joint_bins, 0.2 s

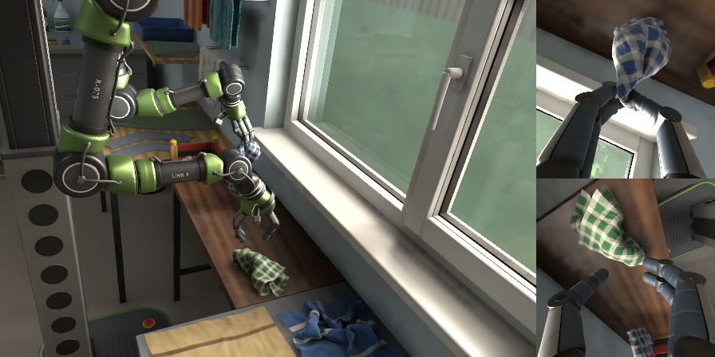R joints 1 -23 113 -11 -51 -155, 388 -232 122, 3 8 -100, -94 34 0, 47, tips 0 -33 146, 12 32 147, -12 31 147. L joints -17 -1 113 -30 -105 -62, 507 136 235, 40 -21 -89, -17 94 -29, 0, tips 0 7 145, 12 -4 148, -12 1 145. Torso joints 779. Base. Camera -38 -1076 822, 41 77 -48, 90 -42 10

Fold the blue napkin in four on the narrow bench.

128 128 128 128 128 128 95 128 128 128 128 128 128 128 128 128 132 122 135 134 119 152 0 128 128 128 128 128 128 128 128 128 128 128 128 128
